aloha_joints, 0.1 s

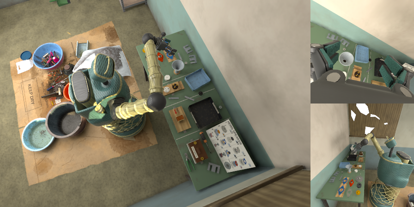R joints 145 21 78 112 89 86 77, 635 63 449, 77 -13 -62, 4 -97 26, 112. Torso joints 486. Base. Camera 267 -707 1648, 7 30 -95, 95 -32 -3
[2.537, 0.372, 1.357, 1.949, 1.560, 1.504, 1.346, 1.00, 0.486, 0.000, 0.000, 0.000]

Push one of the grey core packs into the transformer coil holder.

[2.520, 0.353, 1.347, 1.924, 1.571, 1.490, 1.340, 1.00, 0.487, 0.000, 0.000, 0.000]
